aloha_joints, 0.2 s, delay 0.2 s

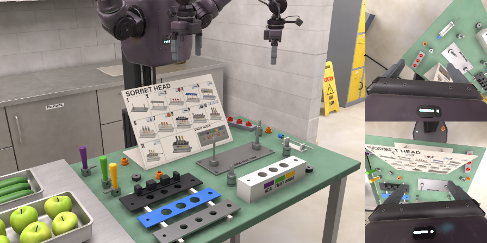R joints 159 31 -117 136 -54 48 -163, 296 -88 380, 0 0 -100, 0 100 0, 110. L joints 143 44 -136 110 -74 32 -5, 454 258 332, 0 0 -100, 50 -87 0, 110. Torso joints 850. Base. Camera 1190 -1009 604, -66 66 -36, 71 70 -2
[2.501, 0.777, -2.369, 1.923, -1.298, 0.551, -0.083, 1.00, 2.782, 0.549, -2.050, 2.381, -0.939, 0.843, -2.852, 1.00, 0.850, 0.000, 0.000, 0.000]

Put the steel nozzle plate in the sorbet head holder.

[2.512, 0.796, -2.378, 1.932, -1.303, 0.546, -0.094, 1.00, 2.779, 0.534, -2.033, 2.377, -0.933, 0.848, -2.831, 1.00, 0.850, 0.037, -0.090, 0.063]
